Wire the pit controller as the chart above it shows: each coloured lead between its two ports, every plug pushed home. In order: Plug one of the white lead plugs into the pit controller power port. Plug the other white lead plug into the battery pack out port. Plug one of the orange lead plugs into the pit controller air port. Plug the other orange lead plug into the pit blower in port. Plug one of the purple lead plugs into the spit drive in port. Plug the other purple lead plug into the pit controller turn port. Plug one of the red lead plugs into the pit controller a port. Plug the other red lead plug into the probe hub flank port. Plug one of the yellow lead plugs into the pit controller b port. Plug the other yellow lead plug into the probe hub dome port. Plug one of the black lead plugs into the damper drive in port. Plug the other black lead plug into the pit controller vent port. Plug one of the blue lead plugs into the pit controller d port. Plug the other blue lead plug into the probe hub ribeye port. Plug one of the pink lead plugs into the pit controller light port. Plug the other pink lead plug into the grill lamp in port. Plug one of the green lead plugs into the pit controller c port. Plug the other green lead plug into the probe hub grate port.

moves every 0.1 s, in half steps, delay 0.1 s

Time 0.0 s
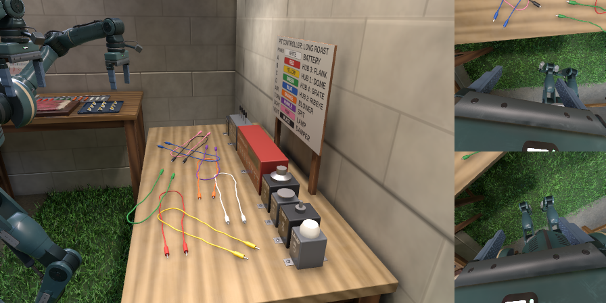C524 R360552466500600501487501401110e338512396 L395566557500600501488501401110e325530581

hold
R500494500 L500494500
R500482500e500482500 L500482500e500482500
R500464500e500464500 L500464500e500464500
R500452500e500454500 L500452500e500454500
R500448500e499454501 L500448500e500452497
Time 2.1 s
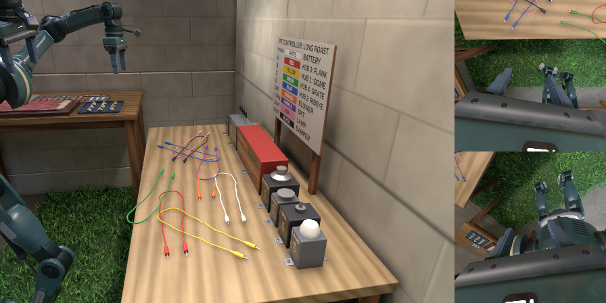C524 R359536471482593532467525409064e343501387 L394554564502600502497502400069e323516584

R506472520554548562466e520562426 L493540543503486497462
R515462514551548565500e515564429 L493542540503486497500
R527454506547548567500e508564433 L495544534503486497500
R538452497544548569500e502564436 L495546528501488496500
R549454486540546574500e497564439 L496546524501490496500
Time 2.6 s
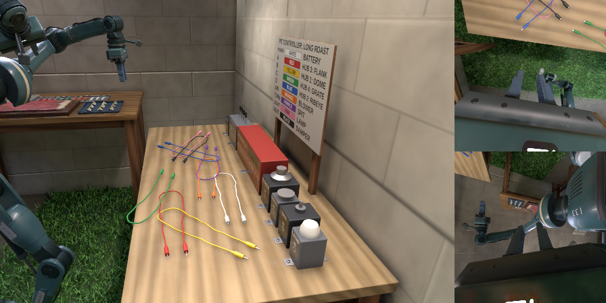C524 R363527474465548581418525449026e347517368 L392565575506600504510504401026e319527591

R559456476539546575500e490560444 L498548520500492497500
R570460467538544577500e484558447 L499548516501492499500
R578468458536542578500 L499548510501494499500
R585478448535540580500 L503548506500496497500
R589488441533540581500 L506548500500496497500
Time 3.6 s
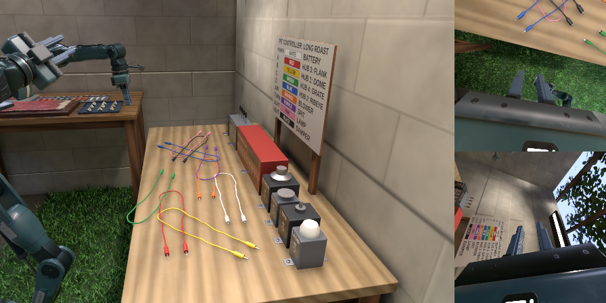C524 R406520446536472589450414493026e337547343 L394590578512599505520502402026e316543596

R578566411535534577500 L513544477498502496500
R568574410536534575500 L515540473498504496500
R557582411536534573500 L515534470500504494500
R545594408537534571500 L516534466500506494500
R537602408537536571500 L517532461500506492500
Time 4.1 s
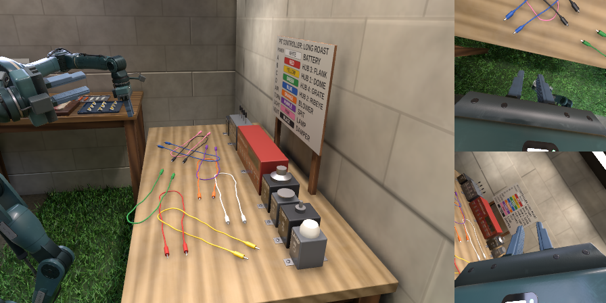C524 R423539421576486563510406467026e330568338 L397601571516599504517501402026e318548596

R524610410536540570500 L520530458500506492500
R512614412536542570500 L520528456500508492500
R496616417536542567500e464512488 L520526453500510492500
R484616421534542565500 L520522450500510492500
R469614424532544563500 L518518446500510492500
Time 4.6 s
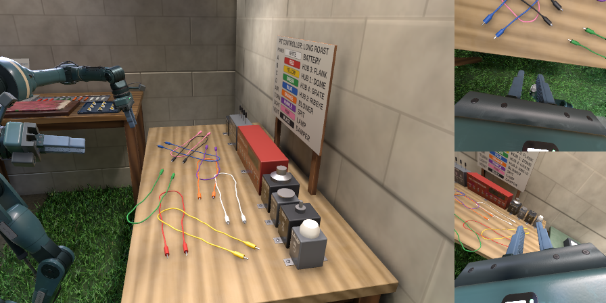C524 R426569398591524532540443429026e320579337 L402609559524597502510500400026e324562596

R456612431530546561500 L520516444500512492500
R444608437527546561500 L520514441501512490500
R435602441526548560500 L518512440500512489500
R425594446522548559500 L517510439500514489500
R415586450519548556500 L515506437500514489500
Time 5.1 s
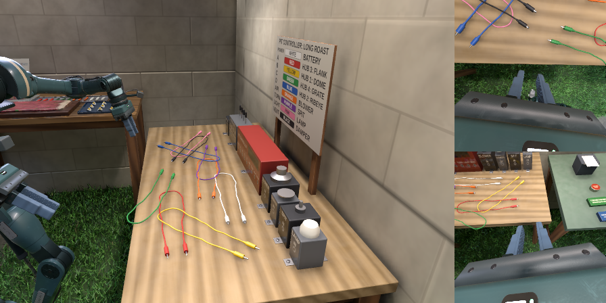C524 R409601379571570506519489403026e311578333 L408614542533594499497500400026e334579590

R414572460514546552500 L512504440500514489500
R421558467511540546500 L510502449500512489500
R440538479507530534500 L507500463500508492500
R460522487505518521500 L504500476500506497500
R480510495502508510500 L501500487
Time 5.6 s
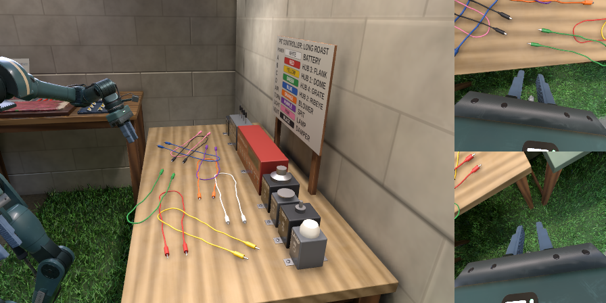C524 R392614372543590495490500401026e307576332 L410614531540591495489500401026e338585586

hold
L500500500499500499500
hold
hold
hold
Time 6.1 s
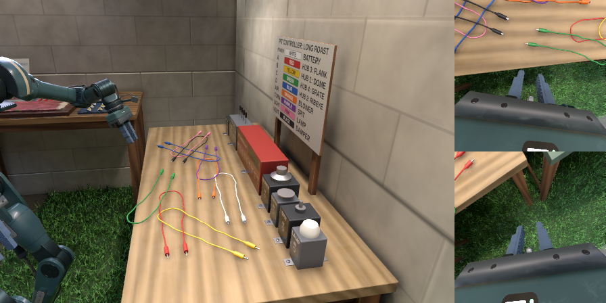C524 R390614371541591495488500401026e307576332 L410614530540591494487500401026e339586585

B504499502
B513497506
L503502500 B524494511
B534492516
B543490521
B550488525
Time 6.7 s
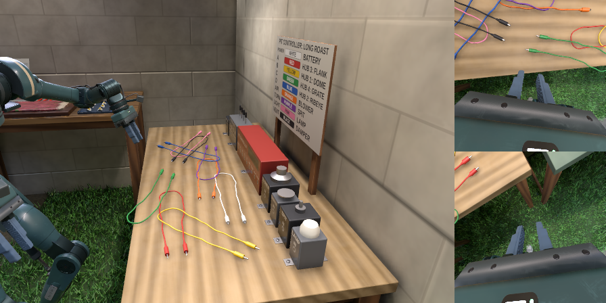C524 R401614371541591496491500400026e319576329 L417614530541591496490500400026e344586583

B556486527
B561486529
B565485531
B567485532
B566485532
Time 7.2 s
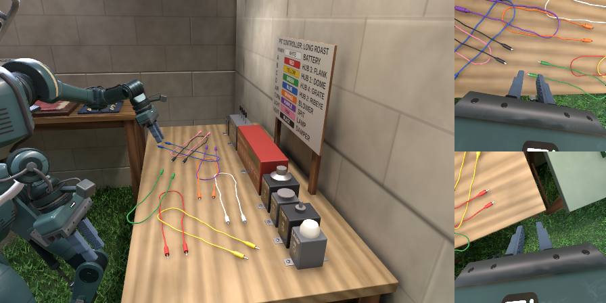C524 R441614373541591500501500400026e363576323 L439614533541591500501500400026e361586578

B564485531
B561486530
B557487527
B551488524
B543490521
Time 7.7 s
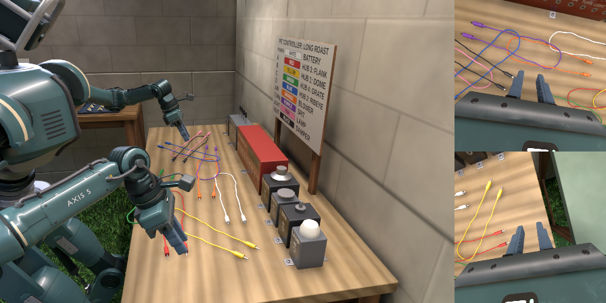C524 R483614380541591505512500401026e412576322 L464614539540591505512500401026e381586575

R497500500500500500500 B534492517
R499498501 B524494512
B514496507
hold
hold
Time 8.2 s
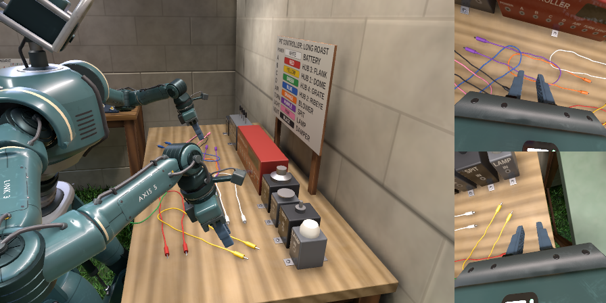C524 R504614385540591507518500402026e436576323 L475614543540591507518500402026e391586574

L504502484 B500500500
L509504464500502500500
L518510437500512500500
L524512416500524500500
L527514404500534500500
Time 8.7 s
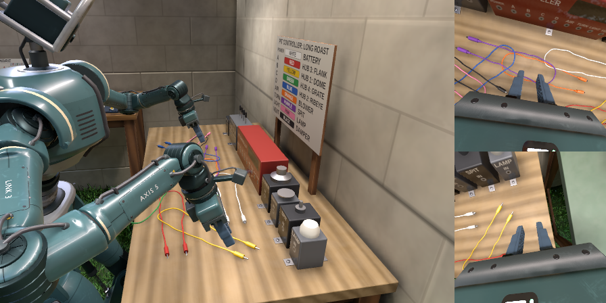C524 R504614385540591507518500402026e436576323 L477615535540591505514500401026e396590571

L527514404500538500500
L526514409501544499500
L524514410501548499500
L524514413500548500500
L526512414499550499500
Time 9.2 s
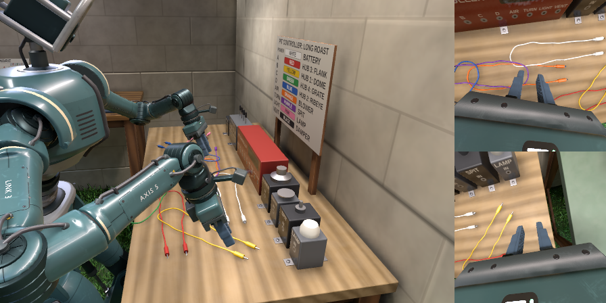C524 R504614385540591507518500402026e436576323 L484620511540591491477500403026e411597561

L526512417499552499500
L526512417500552500500
L527512419500550500500
L527512419500550500500
L526514417499550499500
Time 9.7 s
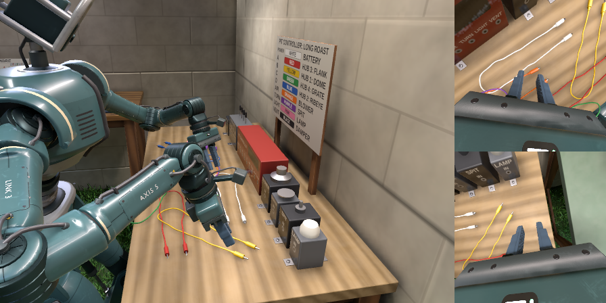C524 R504614385540591507518500402026e436576323 L491623488531592474436500424026e424600551

L527512416500548497500
L527512416501546499500
L527512413500544500500
L527514410500542500500
L528518409500538497500
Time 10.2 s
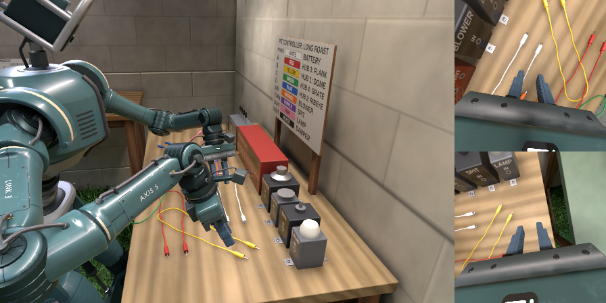C524 R504614385540591507518500402026e436576323 L499627465516591463409500459026e438598534

L529526414500532497500
L522534424500524500500
L515530446500512500500
L509522467
L505512486
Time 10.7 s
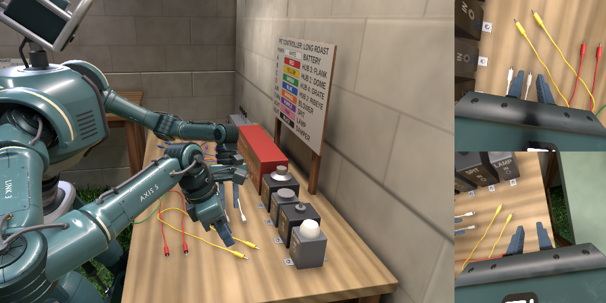C524 R504614385540591507518500402026e436576323 L505634444506591460401500484026e447596515

hold
hold
hold
hold
L495510511
L491520521
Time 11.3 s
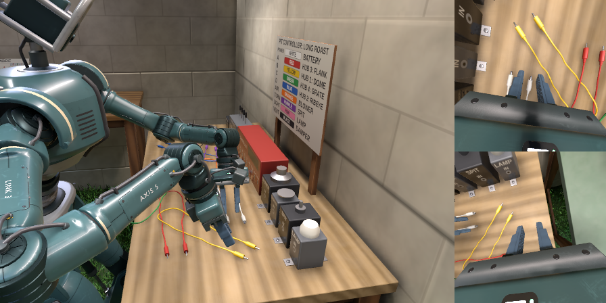C524 R504614385540591507518500402026e436576323 L506636443507591460401500483026e447596513

L487532529500498500500
L488536527500496500500
L492536517
L497530506
L500522500
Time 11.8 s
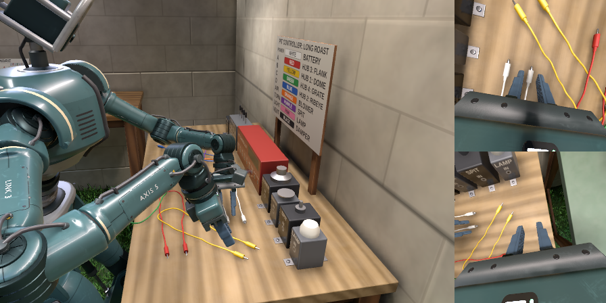C524 R504614386540591507518500402026e436576323 L503643448508591460402500482026e443601519

L500514500
hold
hold
L501500501500500500474
hold
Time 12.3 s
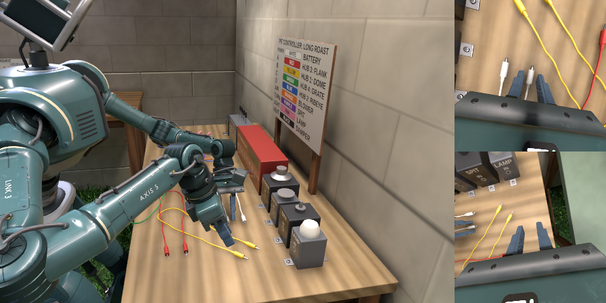C524 R504614385540591507518500402026e436576323 L503647449507591460402500482026e442602518

hold
hold
hold
hold
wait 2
L500482500
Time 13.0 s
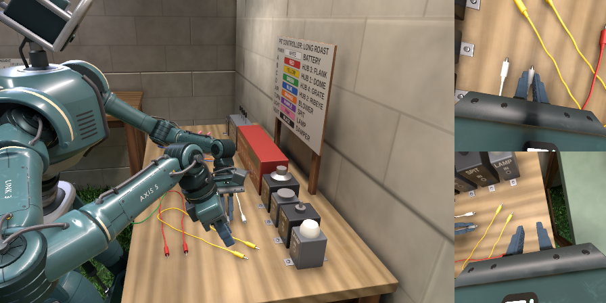C524 R504614385540591507518500402026e436576323 L503647449507591460402500482011e442602518

L500460500500498500500
L499430507500490500500
L496416521500482500500
L496436560500474500500
L497470593499466501500
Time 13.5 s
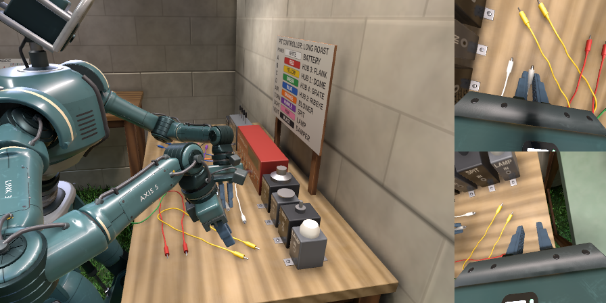C524 R504614385540591507518500402026e436576323 L503634451511591461403501475011e443598522

L496494612499462501500
L496500612500462500500
L496502609500460500500e451500572
L496502609499456501500
L497502608500456503500
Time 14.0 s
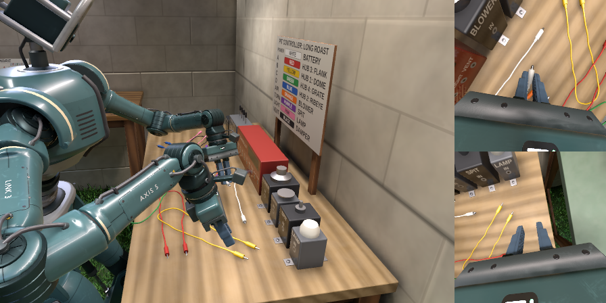C524 R504614385540591507518500402026e436576323 L502629478524591466418501443011e433599541

L497502608501454501500
L497500608500454500500
L496502606500454500500
L497502605500454500500
L499502606500454500500
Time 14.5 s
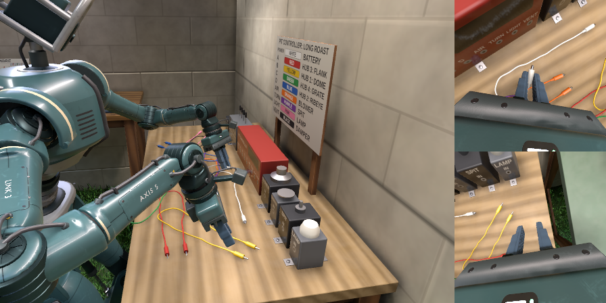C524 R504614385540591507518500402026e436576323 L501630510536591480452500412011e417598557

L499502609500454500500
L499500612501456501500
L499500612501458501500
L500502613500458500500
L501502616500462500500
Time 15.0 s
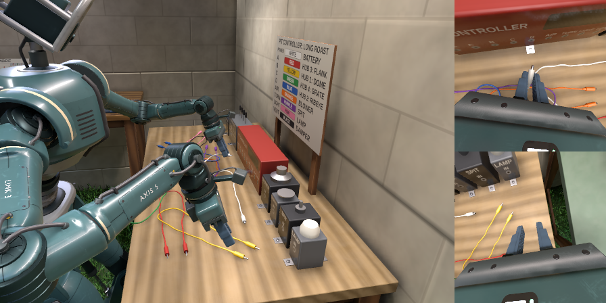C524 R504614385540591507518500402026e436576323 L500629536540591495488500401011e410596563

L503504613500466500500
L518520594500472500500
L532538571500478500500
L535536541
L529526516
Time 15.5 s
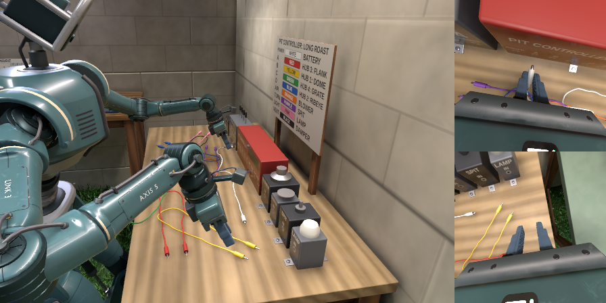C524 R504614385540591507518500402026e436576323 L504634563540591506517499401011e408594565

L517512502503500500500
hold
L501500499
hold
hold
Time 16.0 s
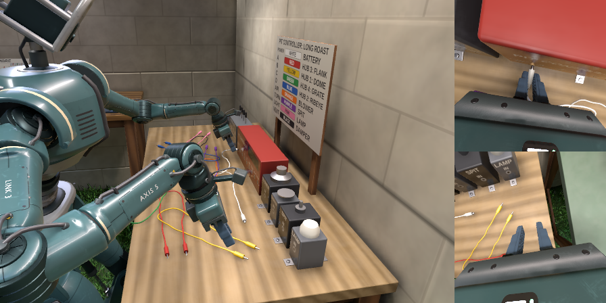C524 R504614385540591507518500402026e436576323 L508637565540591508518500402011e412595562

L496500499
L493500499
L493500496
L497500492
L501500487500498500500
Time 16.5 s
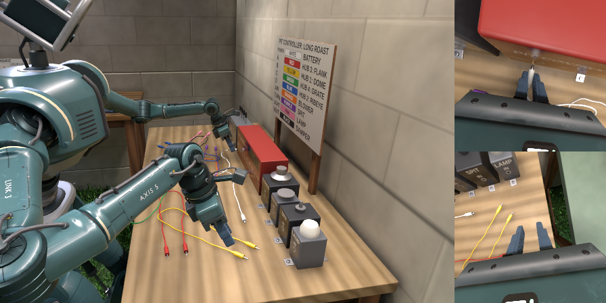C524 R504614386540591507518500402026e436576323 L507637565540591508518500402011e411595563

L501500484
L500500486
L501500490
hold
hold
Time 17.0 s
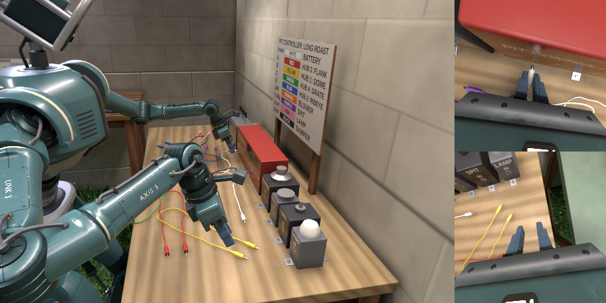C524 R504614385540591507518500402026e436576323 L507637562540591508519500402011e411596562

hold
hold
hold
L501498501
L506498503500498500500
L511498502
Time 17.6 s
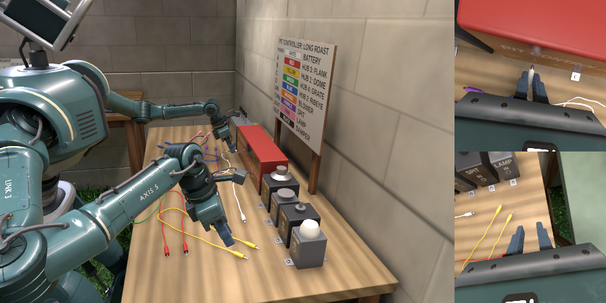C524 R504614385540591507518500402026e436576323 L507637562540591508520500402011e411596562

L517500502
L517500502
L517500502
L523500505
L527500506
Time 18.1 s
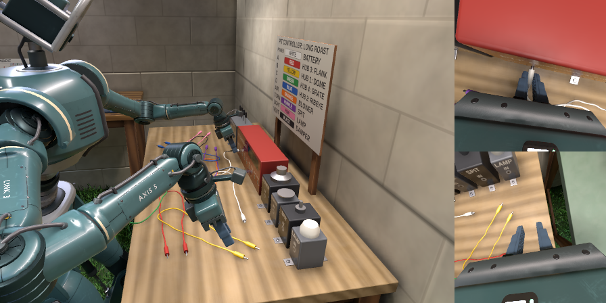C524 R503614385541591507518500402026e436576323 L509637562538592508520500402011e415595560

L529500508
L526498505
L516498504
L509498503
L507496501
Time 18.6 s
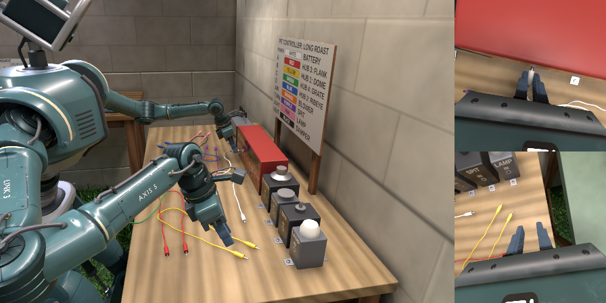C524 R504614385540591507518500402026e436576323 L510637562537592508520500402011e416595560

L507496501
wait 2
L504496501
L500496500e492494509
L493496499
L486496498
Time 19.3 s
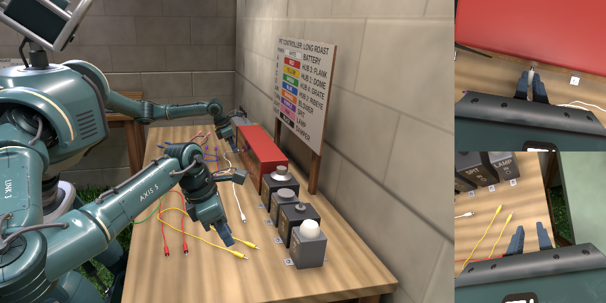C524 R504614385540591507518500402026e436576323 L510637562539592508520500402011e414595562

L486500498
L490502499
hold
hold
hold
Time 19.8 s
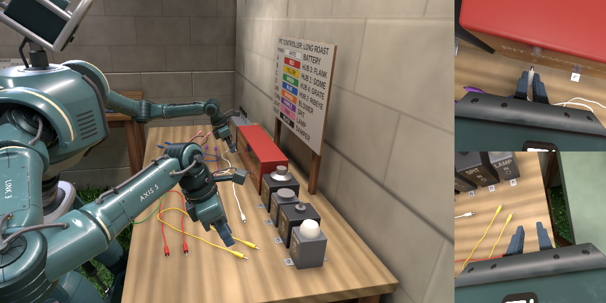C524 R504614385540591507518500402026e436576323 L507637562540591509520500402011e411595563

hold
hold
L503502500497502506500
L508502500498502511500
L513500501
L516500501
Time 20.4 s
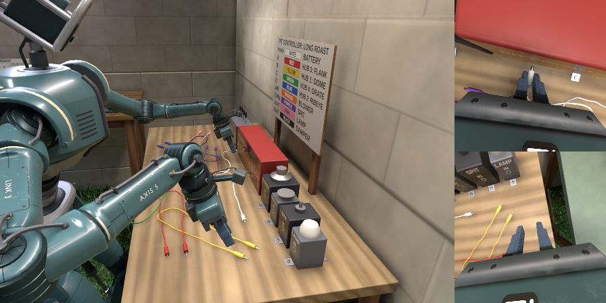C524 R504614385540591507518500402026e436576323 L508637562535593507519500402011e414594562

L516500504
L517500502
L521500504
L527500506
L527500506
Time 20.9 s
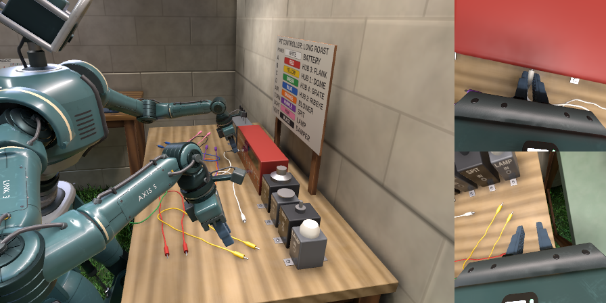C524 R503614385541591508518500402026e436576323 L510637562532594507519500402011e418594560

hold
L519500504
L509500503
L507500501
hold
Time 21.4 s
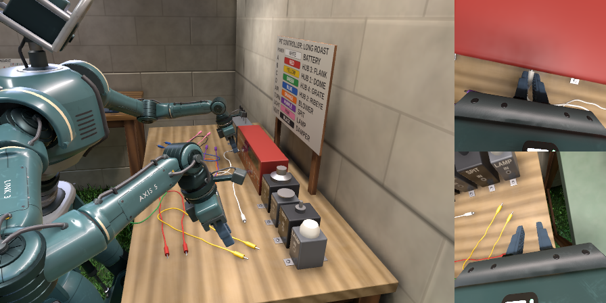C524 R504614385540591507518500402026e436576323 L510637562534594507519500402011e418594560

hold
L506500500
L501500499
L494500497
L487500496
L484500496
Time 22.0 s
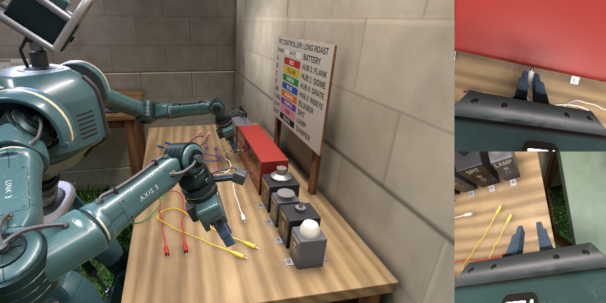C524 R504614385540591507518500402026e436576323 L510637562535593507519500402011e416594561

L490500499
L494500500
hold
hold
hold
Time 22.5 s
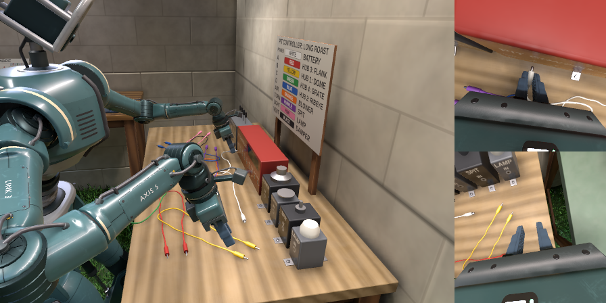C524 R504614385540591507518500402026e436576323 L507637562535593507519500402011e414595562

hold
L504500501500498500500
L510502504
L514502505500498500500
L516500504
L517498502
L517498502
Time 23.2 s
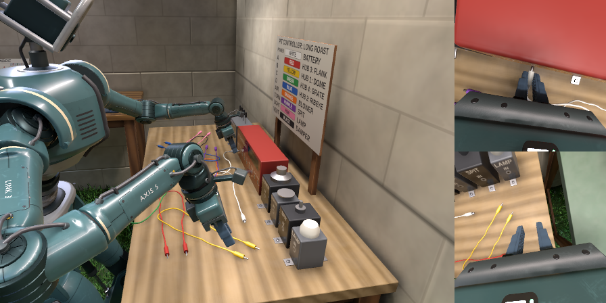C524 R504614385540591507518500402026e436576323 L510637562535593507521500402011e416594560

L524498504
L530500506
L530500506
hold
L517498502
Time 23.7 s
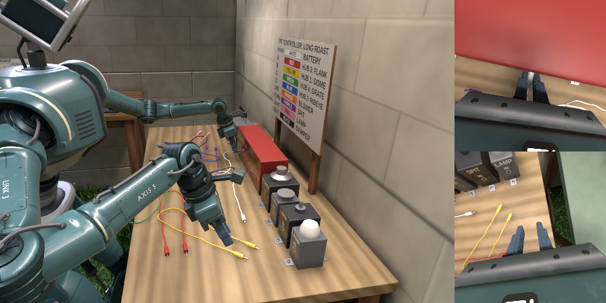C524 R503614385541591508518500402026e436576323 L510638563531595507521500402012e419594559

L508496500
L507498501
hold
hold
hold
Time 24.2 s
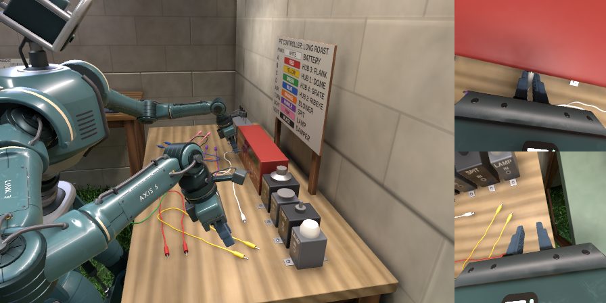C524 R504614385540591507518500402026e436576323 L511638562534594507521500402011e418594560

L497498500
L489498500
L483500503
L482502508
L485500519
L488500533
